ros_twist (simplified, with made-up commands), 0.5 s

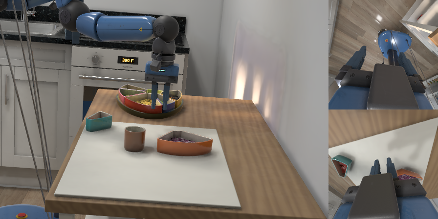R 335 -564 91, 0 1 -100, 88 -47 -1, 22. L 300 235 156, 0 0 -100, 0 -100 0, 94. Base. Camera -347 -1961 505, 43 86 -27, 90 -43 8

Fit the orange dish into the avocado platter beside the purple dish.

right_twist: {linear: {x: -0.051, y: -0.203, z: -0.006}, angular: {x: 0.00, y: -0.01, z: -0.61}}
right_gripper: {position: 0.022}
left_twist: {linear: {x: 0.000, y: 0.000, z: 0.000}, angular: {x: 0.00, y: 0.00, z: 0.00}}
left_gripper: {position: 0.094}
cmd_vel: {linear: {x: 0.000, y: 0.000}, angular: {z: 0.000}}
